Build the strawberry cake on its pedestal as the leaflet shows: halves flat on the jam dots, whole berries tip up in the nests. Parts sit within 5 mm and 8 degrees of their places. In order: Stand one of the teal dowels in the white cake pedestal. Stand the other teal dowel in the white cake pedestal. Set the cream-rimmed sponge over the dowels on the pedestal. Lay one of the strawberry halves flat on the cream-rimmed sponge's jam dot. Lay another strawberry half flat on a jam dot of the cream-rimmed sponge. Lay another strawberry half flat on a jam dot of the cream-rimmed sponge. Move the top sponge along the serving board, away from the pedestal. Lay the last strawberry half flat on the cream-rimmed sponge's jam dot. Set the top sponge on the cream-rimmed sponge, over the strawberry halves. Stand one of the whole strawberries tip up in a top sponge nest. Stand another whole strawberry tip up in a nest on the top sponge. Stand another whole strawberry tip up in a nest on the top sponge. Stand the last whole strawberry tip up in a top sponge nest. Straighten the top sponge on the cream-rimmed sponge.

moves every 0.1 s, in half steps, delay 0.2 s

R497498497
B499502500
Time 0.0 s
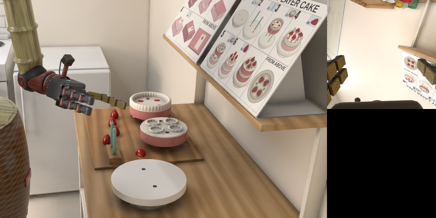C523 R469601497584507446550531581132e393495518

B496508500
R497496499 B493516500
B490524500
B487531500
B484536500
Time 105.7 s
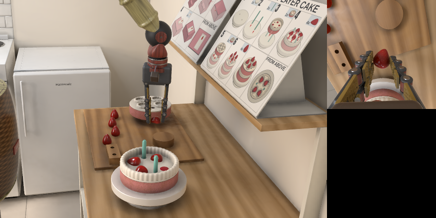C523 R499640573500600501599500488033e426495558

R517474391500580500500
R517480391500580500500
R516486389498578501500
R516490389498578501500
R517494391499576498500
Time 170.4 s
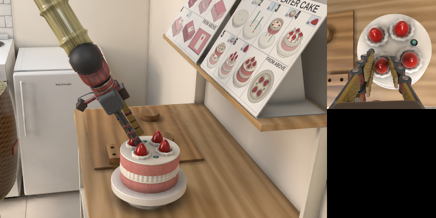C523 R484634523545587522521513403030e388493528

hold
hold
hold
hold
R492482497
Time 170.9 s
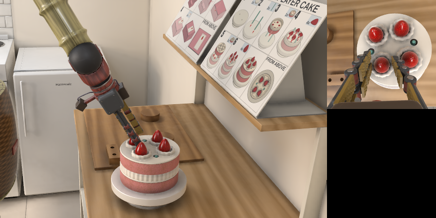C523 R484634523545587522521513403042e388493528

R484462492
R475438487500498500500
R460430482
R442444466
R424468454501500502518
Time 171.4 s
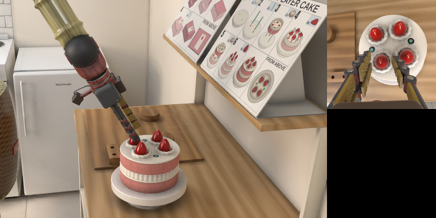C523 R481627521544587522521514403042e383488528

R415486447
R417494448
R435498458
R455498471
R477500486
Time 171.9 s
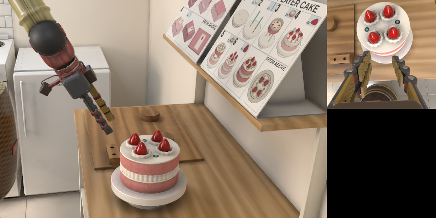C523 R462619510545587523522514403046e369482529

Re519476488
hold
hold
hold
R508498503492486501540
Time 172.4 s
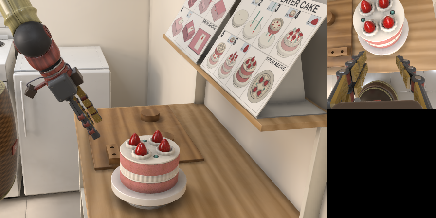C523 R457619506544587522521514403060e367480528

R521502509483470501540
R539506516473452503540
R550510520467438505540
R557510522466428508540
R555510522466424508540
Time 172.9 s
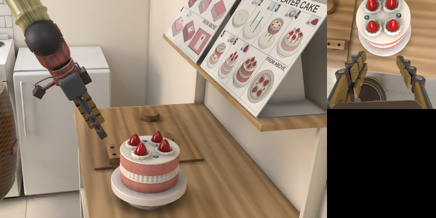C523 R461620507538590521541503409064e372481527

R555508522468424507540
R555508522471424508540
R556508524474424511535
R558510524477424512500
R557512522481424512500
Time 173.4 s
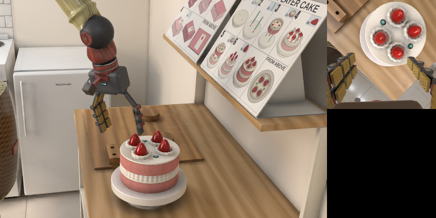C523 R477624513519597512591488460106e390484527

R552510521483428511500
R539506516487442510500
R526502511492462506500
R511498506496482502500
Re522502500
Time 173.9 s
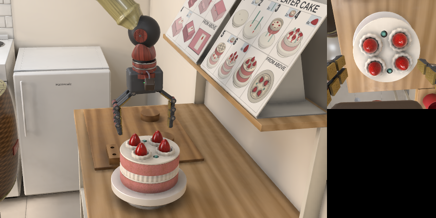C523 R492627519501600502596498528132e409492531

R497496499500500500500
hold
hold
hold
hold
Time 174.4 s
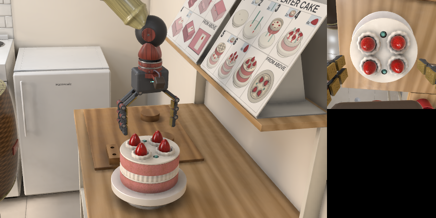C523 R493627520500600500593500536132e411492531

R497514499
R497534499501502497500
R499544498
R502540499
R500532500
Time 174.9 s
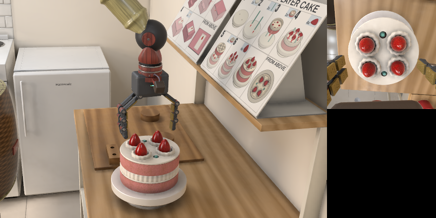C523 R493631520500600500594500535132e413494531

R496524502
R496510500
hold
hold
R498498501500502500477
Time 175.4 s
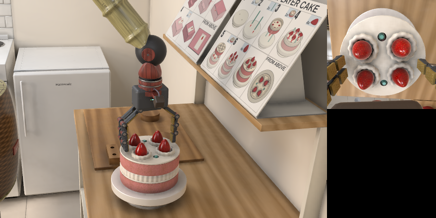C523 R494640520500600501594499535132e416499530

R498498501
hold
hold
hold
hold
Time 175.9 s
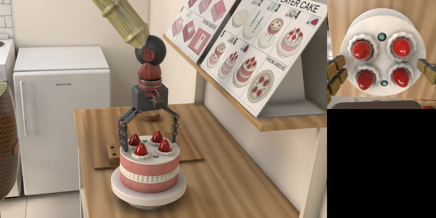C523 R494640520500600501594499534132e416499530

hold
hold
hold
R498494501500500500500
R498490501500498500496
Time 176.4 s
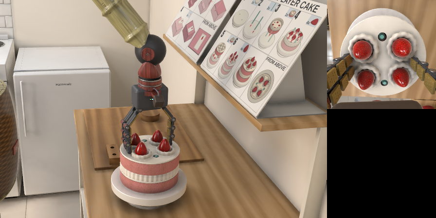C523 R494639520501600501594499534112e416498530

R498484501
R498480501
R500480500
hold
R497488499
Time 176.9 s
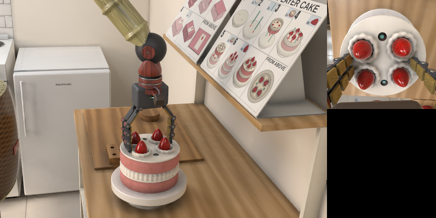C523 R494638520500600501594499535111e415497531

hold
hold
hold
R500498500
R498504501
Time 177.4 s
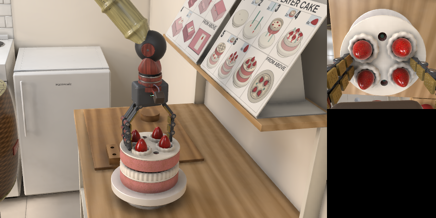C523 R494637520500600501594499535111e415497531

R498506501
R498506501
hold
R496500500
hold
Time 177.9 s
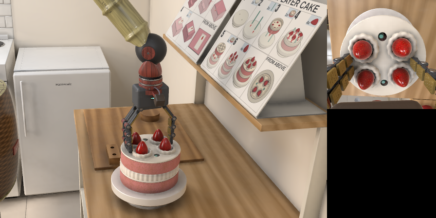C523 R494639520501600501594499535111e416498530

hold
R494504500498500501510
R493506499
R491508499
R490510498501500502512
hold
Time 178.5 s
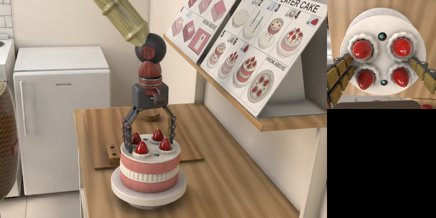C523 R494639519501600500594499535116e416498531

hold
R496496502
hold
R495496504500508500500
R494498507500514500500
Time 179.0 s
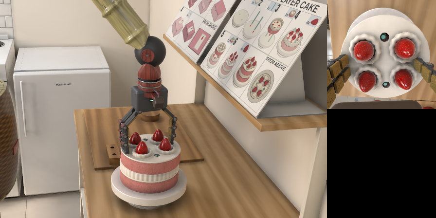C523 R493640519500600500594500535124e417499530

R495498509500518500500
R495498509500518500500
hold
hold
R498496501
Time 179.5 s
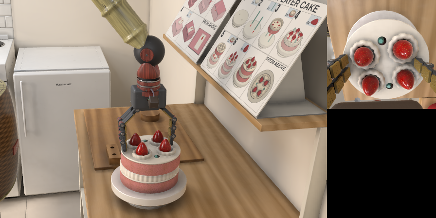C523 R493641521500600500597500522124e416498531

hold
hold
R500486500501502497500
R503472501501502497509
R500456500
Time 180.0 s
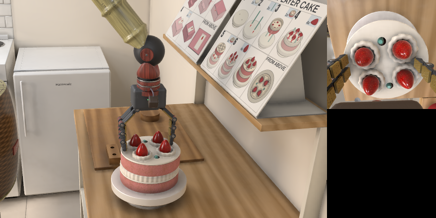C523 R493640521500600500597500522124e416498531

R494446500
R491448499
R493458499
R496476500
hold
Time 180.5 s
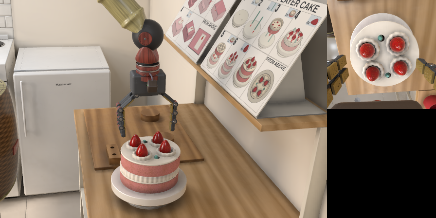C523 R492629521502600500598498522131e411492532

hold
R499498498
hold
hold
hold
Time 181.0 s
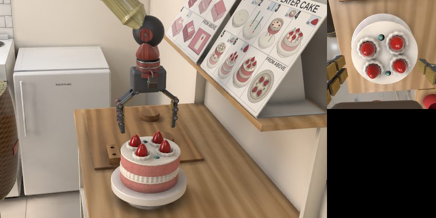C523 R493628521501600501598499522132e410491532

hold
hold
hold
R501516497500492500500
R504536494500484500500
R506548493498482501500
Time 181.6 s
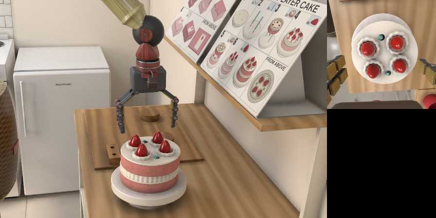C523 R493628521501600501598499522132e410491532

R508544492498484501500
R502536495500490500500
R499526498
R496512500
hold
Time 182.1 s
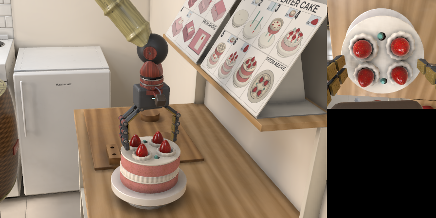C523 R495640520500600500594500535132e417498531

hold
R498498501500500500477
R498498501
hold
hold
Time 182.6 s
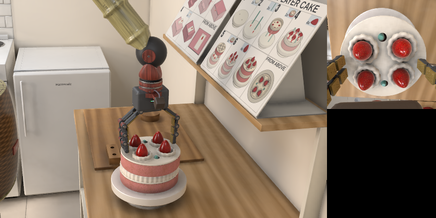C523 R494641520500600500594500535132e418499530

hold
hold
hold
hold
hold
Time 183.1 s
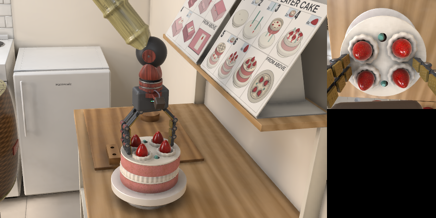C523 R494641520500600500594500535115e418499531

hold
R496502502500500500496
R496498502
R496494500
R494490500
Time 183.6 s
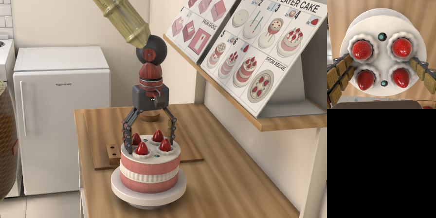C523 R494640520500600500594500535112e417499531

R494486500
R494482502
R496478502
hold
R497486499
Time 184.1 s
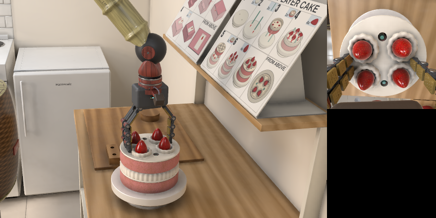C523 R494638520500600500594499535111e416497531

hold
hold
R498498501
R498502501
R498504501
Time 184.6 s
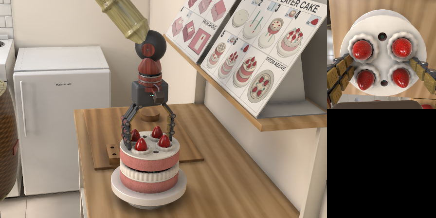C523 R494637520500600500594500535111e415496531

R498504501
hold
hold
hold
R496502500500500500510
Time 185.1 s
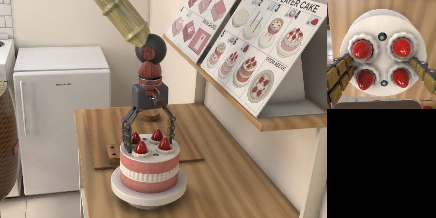C523 R494639520500600500594500535111e416498531

R495506498
R493508499
R492510497500500500511
hold
R496502500
R495500504500508500500
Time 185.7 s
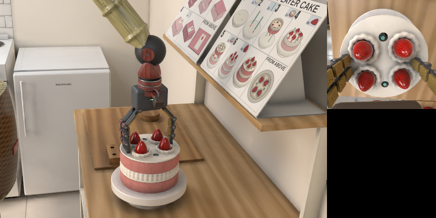C523 R493640520500600500594500535122e417498530

R492500508500514500500
R493498509499518498500
R493498509499518498500
R496498506
R497498503502504499500
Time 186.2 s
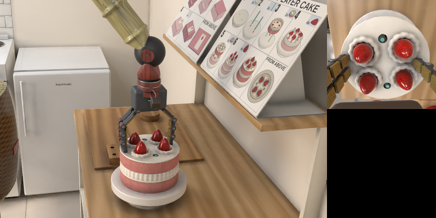C523 R493641521500600500596500527123e417498531

R498498501
hold
R497496499
R500486500
R502474499499500498509
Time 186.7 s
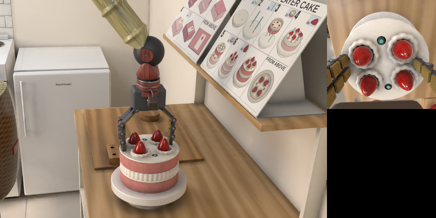C523 R492641522500600500598500522123e417498531

R500454500
R495442498
R495444498
R495460498
R497480499
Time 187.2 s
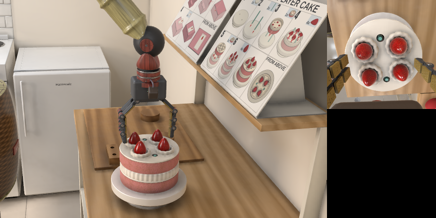C523 R493633521501600500598499522126e413493532

hold
hold
R498496501
hold
hold
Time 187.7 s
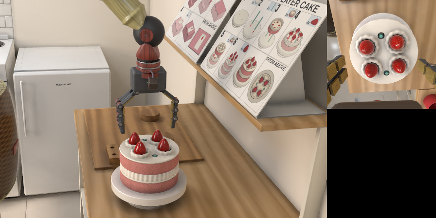C523 R493628521501600500598499522132e411491532

R496496500
R496496500
hold
hold
hold
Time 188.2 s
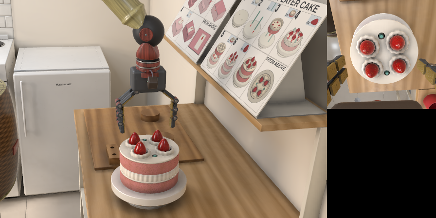C523 R492628521501600500598499522132e411491532

hold
hold
hold
hold
hold
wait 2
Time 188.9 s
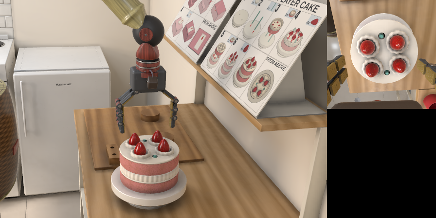C523 R492628521501600500598499522132e411491532

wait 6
R499514498500492500500
R503534497500486500500
R503546497501486502500
R505542496500490500500
R500532496500494500500
R497522499
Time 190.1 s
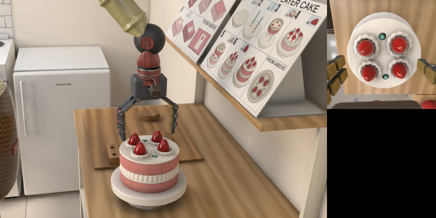C523 R493634521500600500596500529132e415495531

R496510500
R496502500499500498500
hold
R498496501500500500477
hold
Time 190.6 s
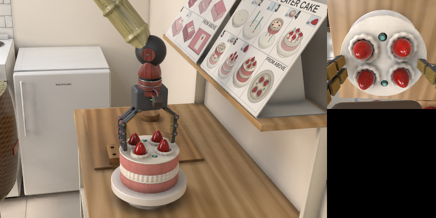C523 R493640520500600500595500532132e417498531

hold
hold
hold
hold
hold
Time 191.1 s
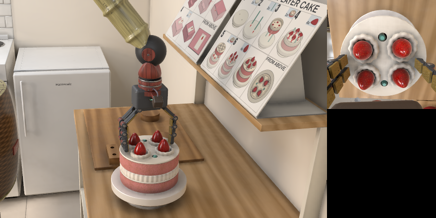C523 R493640521500600500595500532122e417498531

hold
hold
R496498500500500500496
R497492499
R497486499
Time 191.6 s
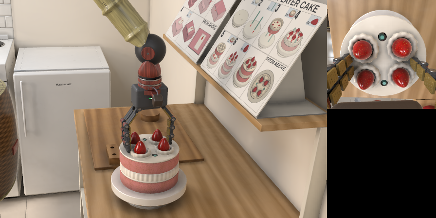C523 R494639520500600500595500532112e417498531

R497482499
hold
hold
hold
hold
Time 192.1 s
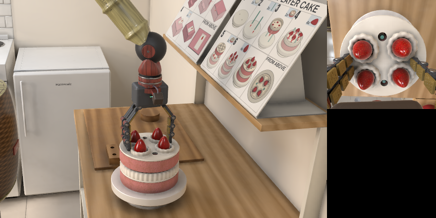C523 R494638520500600500595500532111e416497531

R498488501
hold
hold
hold
hold
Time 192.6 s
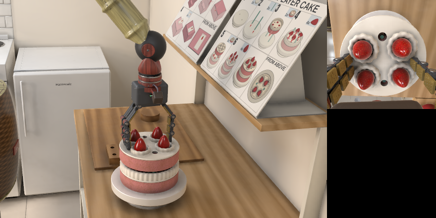C523 R493637520500600500595500532111e416496531

hold
hold
R497494499
R499494498
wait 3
R496498502
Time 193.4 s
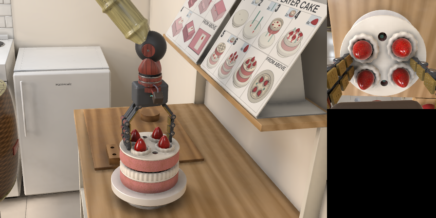C523 R494637520500600500595500532111e416496531

R498504501
R498506501
R498504501
R496502500
hold
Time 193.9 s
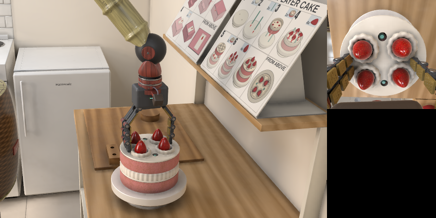C523 R494639520500600500595500532111e417497531

hold
R496506500500498500510
R493508499
R491508499
R490508498499500503512
hold
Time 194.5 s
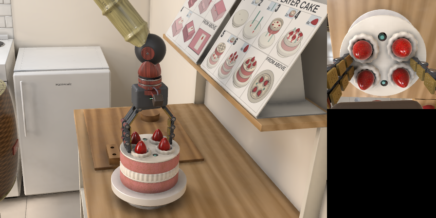C523 R494639520501600500595499532112e417498531

R496502500
hold
hold
R495496504500508500500
R495498509500516500500
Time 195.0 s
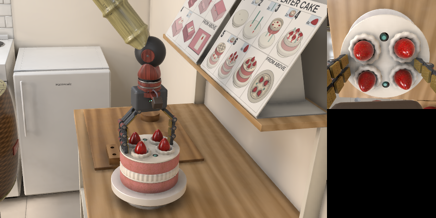C523 R493641520500600500595500532124e417498531

R495498509500518500500
R495498509502516499500
R496496506502510499500
R496496502500504500500
hold
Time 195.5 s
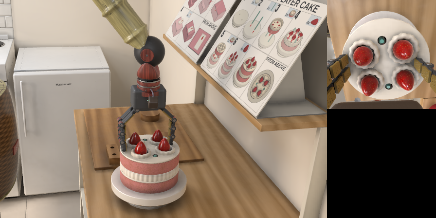C523 R492641522500600500598500521124e417498531

R498498501
hold
hold
R500486500501500497500
R503472501501502497500
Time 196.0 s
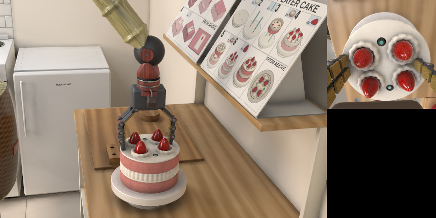C523 R492641522499600500598501519124e417498532

R502454499
R497446497499500498509
R496448495
R494458496
R497476497
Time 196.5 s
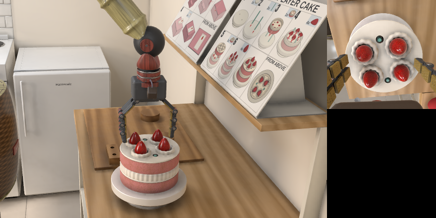C523 R493633522501600500598499518124e413493532

hold
hold
hold
hold
hold
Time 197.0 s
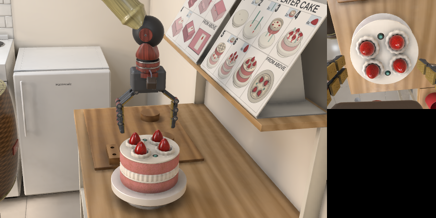C523 R493628521501600500598499518132e411491532

hold
R498496501
hold
hold
hold
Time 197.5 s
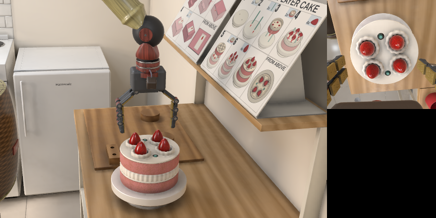C523 R493628521501600500598499518132e411491532

hold
hold
hold
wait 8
R500514496500492500500
R502532495501484502500
